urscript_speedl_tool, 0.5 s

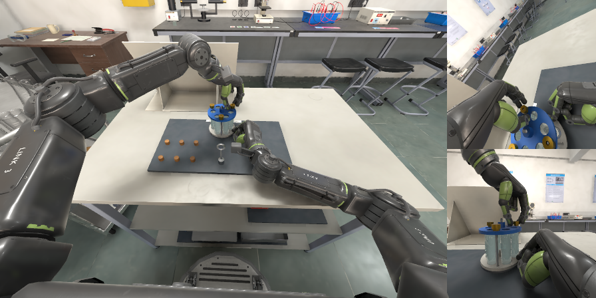R 42 398 452, -52 57 64, 35 -54 76, 0, tips 21 44 81, 17 51 125, 6 43 74, -10 41 66, -22 39 60. L 32 311 500, 6 100 6, -78 9 -62, 21, tips 15 -29 124, 23 -65 125, 6 -64 126, -9 -40 64, -22 -39 57. Base. Head 2 48. Camera 1274, 0 74 67, 100 0 0

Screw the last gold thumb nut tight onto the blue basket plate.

speedl(in_tool([0.000, 0.000, 0.000, 0.00, 0.00, 0.00]), a=5) # right
rq_move(254) # right
set_thumb([0.000, 0.000, 0.000]) # right
set_index([0.000, 0.000, 0.000]) # right
set_middle([0.000, 0.000, 0.000]) # right
set_ring([0.000, 0.000, 0.000]) # right
set_little([0.000, 0.000, 0.000]) # right
speedl(in_tool([0.002, -0.003, 0.000, 0.00, -0.15, -1.79]), a=5) # left
rq_move(200) # left
set_thumb([0.000, 0.000, 0.000]) # left
set_index([0.000, 0.000, 0.000]) # left
set_middle([0.000, 0.000, 0.000]) # left
set_ring([0.000, 0.000, 0.002]) # left
set_little([0.002, 0.000, 0.002]) # left
set_base([0.000, 0.000, 0.000])
set_head([0.00, 0.00])
